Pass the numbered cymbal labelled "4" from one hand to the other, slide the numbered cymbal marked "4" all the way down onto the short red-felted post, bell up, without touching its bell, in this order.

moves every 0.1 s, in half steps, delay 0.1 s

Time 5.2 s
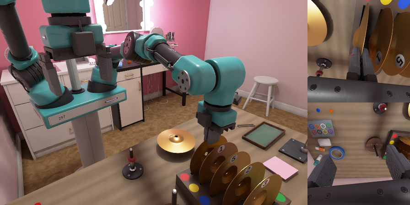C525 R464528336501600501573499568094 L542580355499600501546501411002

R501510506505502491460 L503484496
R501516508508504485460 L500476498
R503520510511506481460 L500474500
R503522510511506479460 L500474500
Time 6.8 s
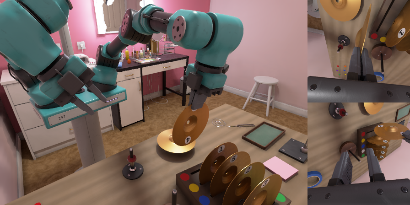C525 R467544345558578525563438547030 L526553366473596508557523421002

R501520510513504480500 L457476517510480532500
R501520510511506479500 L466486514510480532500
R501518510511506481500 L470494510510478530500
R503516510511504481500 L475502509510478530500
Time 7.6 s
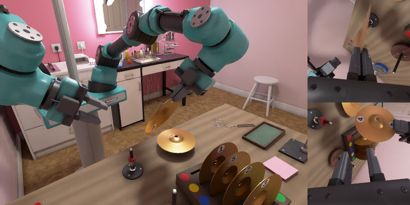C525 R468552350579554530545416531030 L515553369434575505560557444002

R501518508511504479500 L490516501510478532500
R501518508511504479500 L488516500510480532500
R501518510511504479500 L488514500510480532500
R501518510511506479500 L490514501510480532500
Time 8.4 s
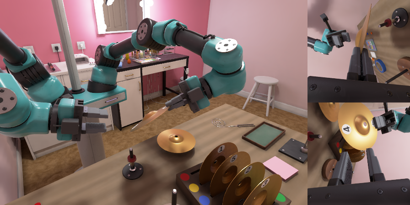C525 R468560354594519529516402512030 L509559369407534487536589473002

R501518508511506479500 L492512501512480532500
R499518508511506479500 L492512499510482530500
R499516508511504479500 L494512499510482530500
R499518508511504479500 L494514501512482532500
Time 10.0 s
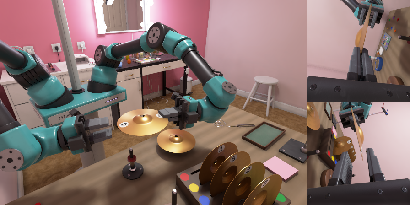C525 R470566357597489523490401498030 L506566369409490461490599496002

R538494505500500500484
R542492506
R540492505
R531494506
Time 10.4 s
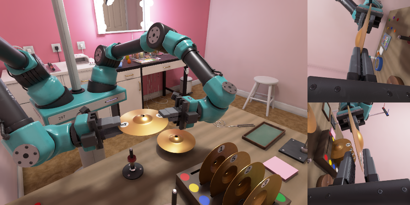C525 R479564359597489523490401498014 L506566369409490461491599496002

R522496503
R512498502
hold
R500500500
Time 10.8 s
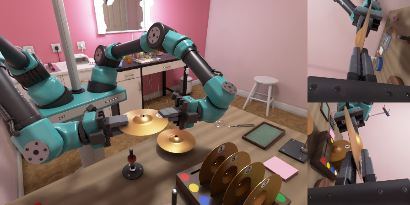C525 R482564359597489523490401498014 L506566369409490461491599496002

R500500500500500500486
hold
hold
hold
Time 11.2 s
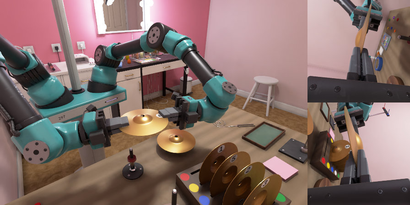C525 R482564359597489523489401498002 L506566369409490461490599496002

hold
hold
L500498500500500500529
hold
hold
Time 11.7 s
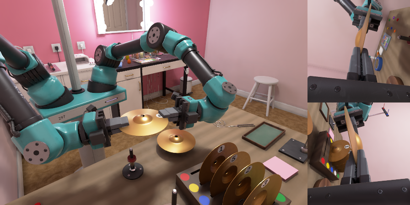C525 R482564359597489523489401498001 L506565369409490461490599496013

R500498500
hold
hold
hold
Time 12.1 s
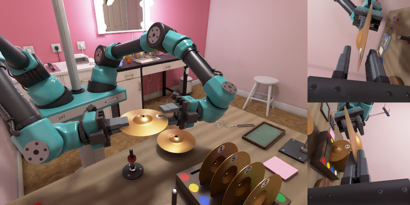C525 R482564359597490523490401498001 L506565369409490461490599496031

L502500502
L509502509
L519502523
L531504538
L541504554
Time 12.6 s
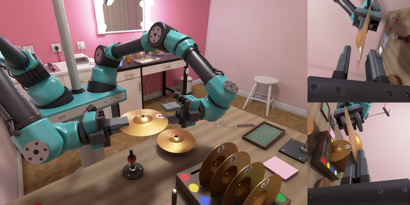C525 R482564359597490523490401498001 L511566375409490461490599496031

R494510499500500502500 L543504554
R482528498499500508500 L535502543
R469550494496500512500 L521502527
R459568492496500516500
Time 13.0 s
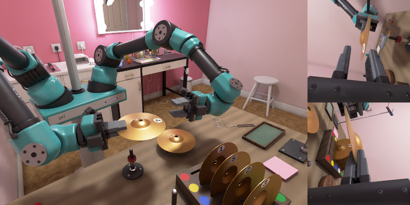C525 R477572358597497523497400500001 L517567383409489460490599496031

R459576492496500518500
R471570494496500512500
R484560496499500506500
R494544499
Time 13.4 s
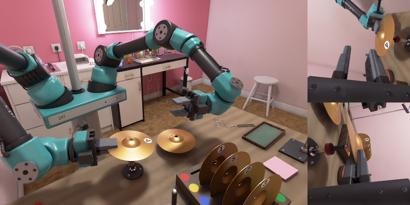C525 R472585357597505523505400501001 L517567383409489461490599496031

R498524500
L500500500
R500500500
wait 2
R500502500
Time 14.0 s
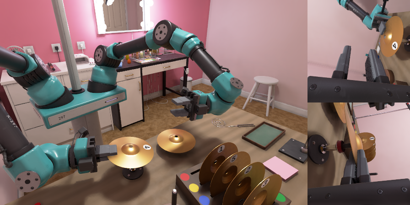C525 R471588357597505523505400501001 L517567383409489461490599496031

R500506500
R500510500
R500510500
R500510500
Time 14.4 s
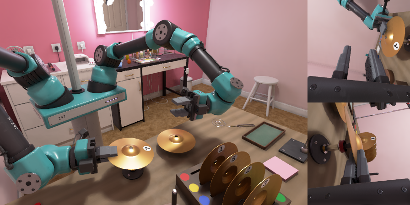C525 R471590357597505523505400501001 L517567383409489461490599496031

R500510500
R498510500
R498508500
R500508500
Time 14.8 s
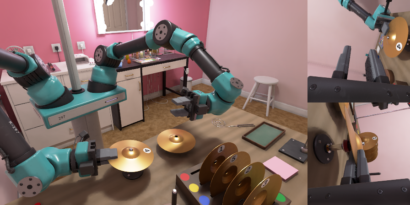C525 R471592357597505523505400501001 L517567383409489461490599496031

R500510500
R500510500
R500510500
R500510500
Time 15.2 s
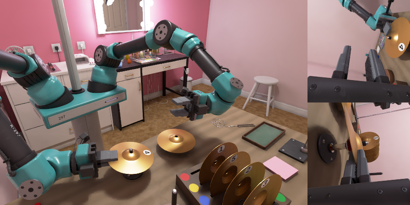C525 R471595357597505523505400501001 L517567383409489461490599496031

R500510500
R500508500500500500500
R500508500
R500510500
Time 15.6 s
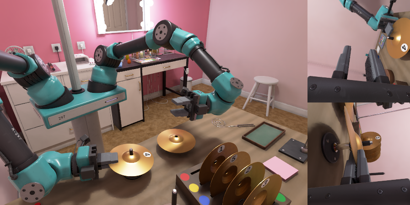C525 R471597357597505523505400501001 L517567383409489461490599496031

R500510500
R500508500
R500506500
R500500500
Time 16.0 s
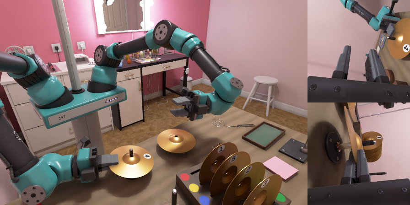C525 R471598357597504523504400501001 L517567383409489461490599496031

hold
hold
hold
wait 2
R500500500500500500537
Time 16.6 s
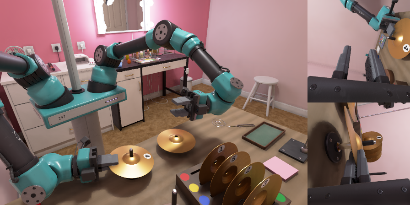C525 R471598357597505523505400501001 L517567383409489461490599496031

hold
hold
hold
hold
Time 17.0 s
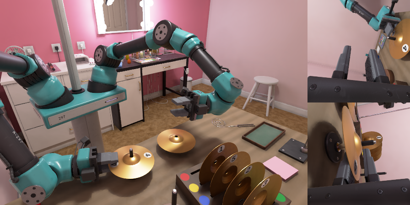C525 R471598357597505523505400501033 L517567383409489461490599496031

hold
hold
R492500499
R480500495
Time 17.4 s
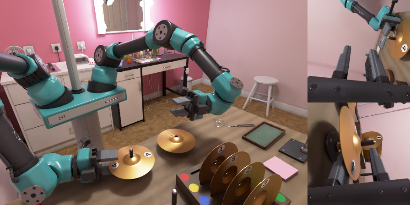C525 R471598357597505523505400501038 L517567383409489461490599496031

R469500492
R459500490
R459496490
R465490491
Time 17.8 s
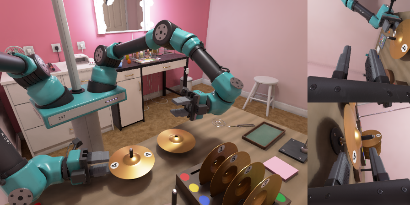C525 R463598355597505523505400501038 L517567383409489461490599496031

R475474493
R484452496
R492432499
R494422499
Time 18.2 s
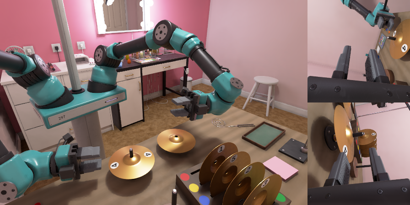C525 R458588354597505523505400501038 L517567383409489461490599496031

R496428497
R498442500
R500464500
R500486500
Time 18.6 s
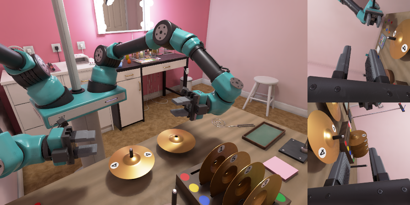C525 R458575354597505523505400501038 L517567383409489461490599496031

hold
hold
hold
hold
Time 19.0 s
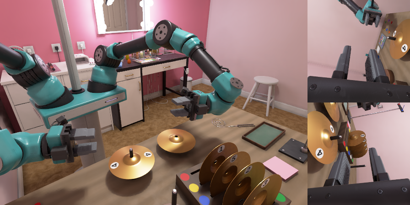C525 R458575354597505523505400501038 L517567383409489461490599496031

hold
hold
hold
hold
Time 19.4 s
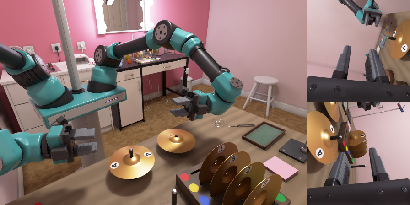C525 R458575354597505523505400501038 L517567383409489461490599496031

done
